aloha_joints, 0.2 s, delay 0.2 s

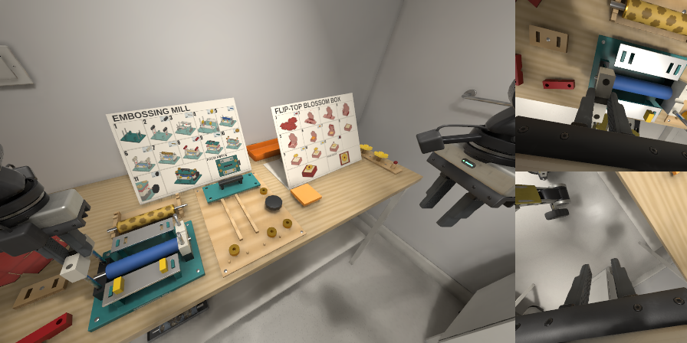R joints 110 80 -92 123 -77 103 -45, 332 -330 192, 0 0 -100, 100 -1 0, 31. L joints 103 91 -95 134 95 -95 71, 288 336 129, 1 0 -100, 46 -89 0, 19. Torso joints 358. Base. Head 0 37. Camera 127 0 440, 80 0 -61, 0 -100 0
[1.794, 1.582, -1.660, 2.345, 1.655, -1.666, 1.247, 0.18, 1.919, 1.392, -1.598, 2.143, -1.346, 1.797, -0.790, 0.28, 0.358, 0.000, 0.000, 0.000, -0.001, 0.650]

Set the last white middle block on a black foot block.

[1.685, 1.592, -1.734, 2.355, 1.526, -1.535, 1.244, 0.00, 1.919, 1.393, -1.598, 2.144, -1.346, 1.797, -0.789, 0.28, 0.358, 0.000, 0.000, 0.000, -0.004, 0.651]
